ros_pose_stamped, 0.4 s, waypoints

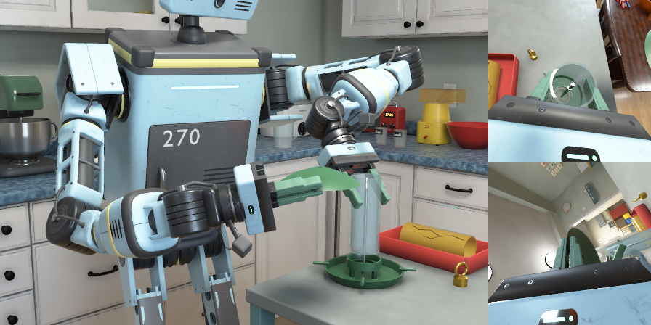R 616 -42 222, 44 88 20, -31 36 -88, 5. L 524 156 159, 73 0 -69, 0 -100 1, 57. Base. Camera 1385 -596 422, -86 48 -17, 48 88 0
right_pose: {position: {x: 0.6158, y: -0.0419, z: 0.2221}, orientation: {x: -0.565, y: 0.279, z: -0.004, w: 0.776}}
right_gripper: {position: 0.0046}
left_pose: {position: {x: 0.5244, y: 0.1562, z: 0.1594}, orientation: {x: 0.919, y: 0.003, z: 0.395, w: 0.002}}
left_gripper: {position: 0.0570}
base: {forward: 0.0000, left: 0.0000, turn_left: 0.000}

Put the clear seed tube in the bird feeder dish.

right_pose: {position: {x: 0.6157, y: -0.0418, z: 0.2221}, orientation: {x: -0.564, y: 0.280, z: -0.002, w: 0.777}}
right_gripper: {position: 0.0004}
left_pose: {position: {x: 0.5252, y: 0.1561, z: 0.1552}, orientation: {x: 0.919, y: 0.004, z: 0.395, w: 0.002}}
left_gripper: {position: 0.0471}
base: {forward: 0.0000, left: -0.0001, turn_left: 0.000}
